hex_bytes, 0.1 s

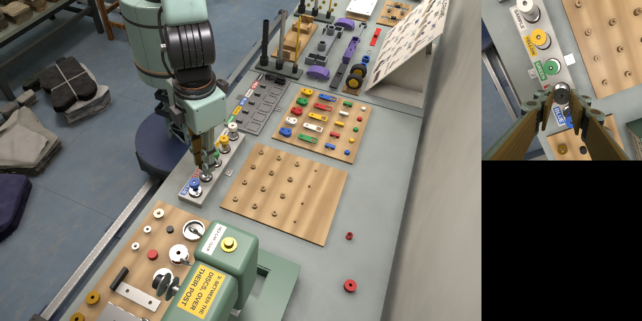R -97 719 609, 0 100 0, 59 0 -81, 30. Base. Camera 1590, 0 76 65, 100 0 0

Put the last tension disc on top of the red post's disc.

80080081A800800800DB7800800800
